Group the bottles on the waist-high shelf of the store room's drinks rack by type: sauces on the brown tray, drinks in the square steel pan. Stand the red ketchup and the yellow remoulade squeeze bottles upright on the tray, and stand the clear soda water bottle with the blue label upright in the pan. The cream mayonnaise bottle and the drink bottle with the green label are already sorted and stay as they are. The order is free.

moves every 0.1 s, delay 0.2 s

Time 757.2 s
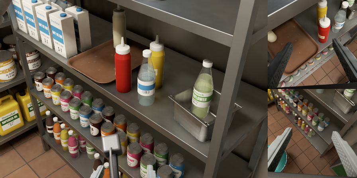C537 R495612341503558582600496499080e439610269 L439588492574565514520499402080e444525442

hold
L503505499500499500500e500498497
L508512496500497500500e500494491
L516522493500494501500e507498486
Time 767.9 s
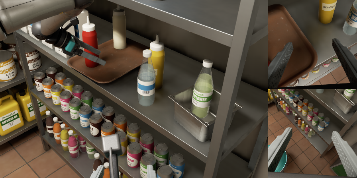C537 R495612341503558582600496499080e439610269 L469641491580558518525495403080e461563446

L527499480501516492500
L525499478500516491500
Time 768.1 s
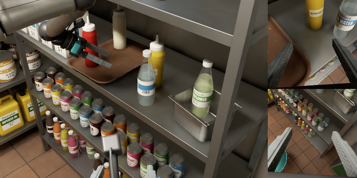C537 R495612341503558582600496499080e439610269 L476641487584553508512495401080e461564446

L522498479500516490500
L520498479500515489500
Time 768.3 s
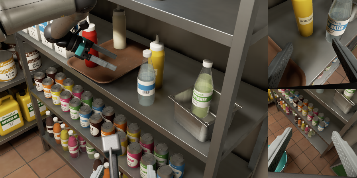C537 R495612341503558582600496499080e439610269 L480641484587549500503496400080e462565446

L518497479500515489500
L515497481500514489500
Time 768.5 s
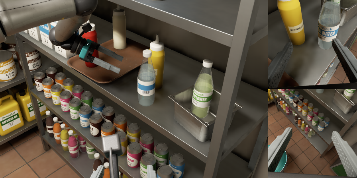C537 R495612341503558582600496499080e439610269 L485640479590543490490496401080e462568446

L513497483499512490500
L511497486499510492500
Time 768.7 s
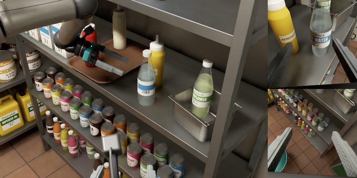C537 R495612341503558582600496499080e439610269 L489639475591535480479498402080e461570447

L507498490499507494500
L504499495500504497500
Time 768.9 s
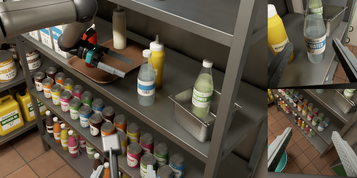C537 R495612341503558582600496499080e439610269 L493639471592527470469499405080e461574448

hold
L500500499
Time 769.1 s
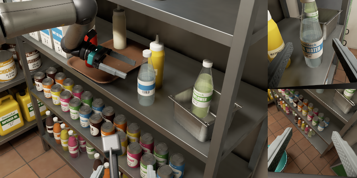C537 R495612341503558582600496499080e439610269 L493639470591525468467500406080e461575448

hold
L500500500
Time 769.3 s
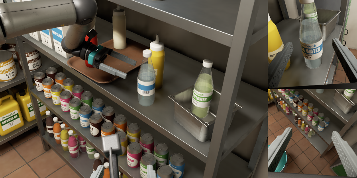C537 R495612341503558582600496499080e439610269 L494638470591525467466500406080e461575448

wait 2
L500501501
hold
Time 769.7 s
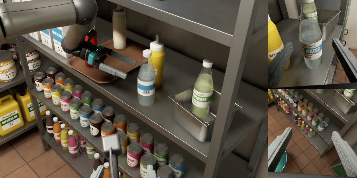C537 R495612341503558582600496499080e439610269 L494639470591525467466500406080e461575448

hold
hold
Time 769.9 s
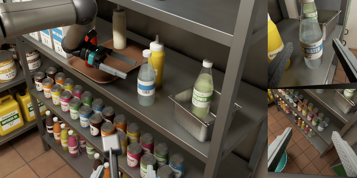C537 R495612341503558582600496499080e439610269 L494639470591525467466500406080e461575448

L508501498
L517503495
L528506490
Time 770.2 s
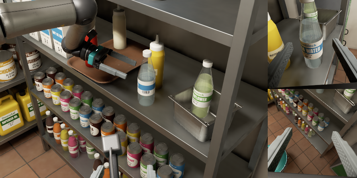C537 R495612341503558582600496499080e439610269 L494639470591525467466500406080e460575448

L534507488
L533507488
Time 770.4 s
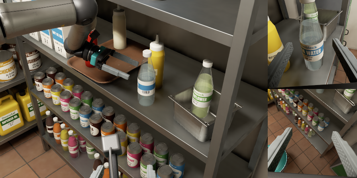C537 R495612341503558582600496499080e439610269 L497639469591525467466500406080e461575447

L526506490500500500497
L519504493
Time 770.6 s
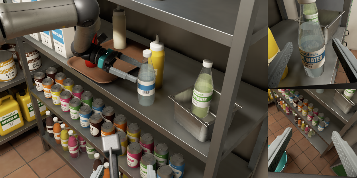C537 R495612341503558582600496499080e439610269 L504641467591525467466500406080e463575445

L513503495
L507501497500500500497
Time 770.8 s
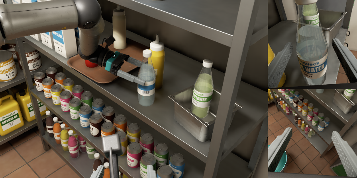C537 R495612341503558582600496499080e439610269 L511643464591525467466500406077e464576442

hold
L500500500500500500496
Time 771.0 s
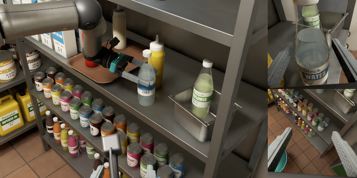C537 R495612341503558582600496499080e439610269 L513643463591525467466500406077e465576441

hold
L500500500500500500497
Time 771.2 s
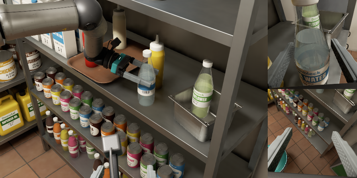C537 R495612341503558582600496499080e439610269 L514643463591525467466500406074e465576441

hold
L500500500500500500497
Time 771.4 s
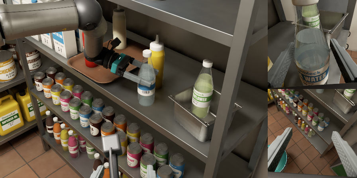C537 R495612341503558582600496499080e439610269 L514643463591525467466500406067e465576441

hold
L499500500500500500497
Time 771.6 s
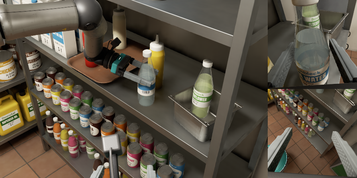C537 R495612341503558582600496499080e439610269 L514643463591525467466500406064e465576441

hold
L500500500500500500497
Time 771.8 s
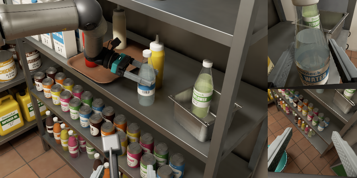C537 R495612341503558582600496499080e439610269 L514643463591525467466500406064e465576441

L500500500
L500500500500500500497
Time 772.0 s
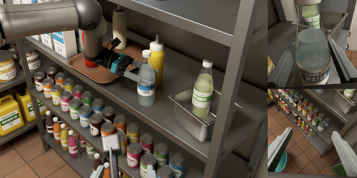C537 R495612341503558582600496499080e439610269 L514643463591525467466500406060e465576441

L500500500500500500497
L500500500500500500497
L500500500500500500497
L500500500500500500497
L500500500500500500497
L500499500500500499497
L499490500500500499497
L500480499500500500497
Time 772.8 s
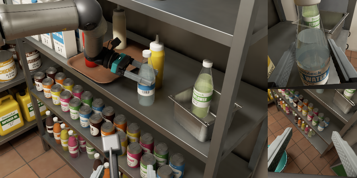C537 R495612341503558582600496499080e439610269 L514643463591525467466500406060e465576441

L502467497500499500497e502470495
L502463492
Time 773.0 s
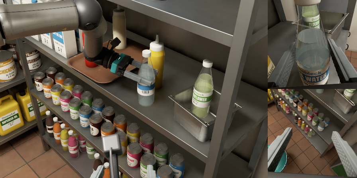C537 R495612341503558582600496499080e439610269 L514642464591524467466500406060e465575441

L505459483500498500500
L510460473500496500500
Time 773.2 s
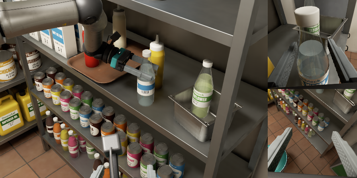C537 R495612341503558582600496499080e439610269 L514633463592524468467500406060e466564438

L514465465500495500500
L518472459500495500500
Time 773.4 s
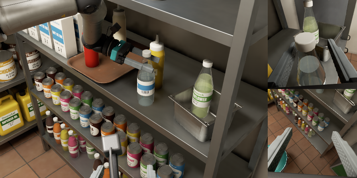C537 R495612341503558582600496499080e439610269 L515624458592525470469500405060e467555432

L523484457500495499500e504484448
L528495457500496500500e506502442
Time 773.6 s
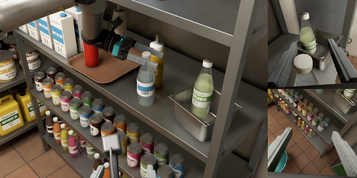C537 R495612341503558582600496499080e439610269 L518619453593525472472500404061e467551427

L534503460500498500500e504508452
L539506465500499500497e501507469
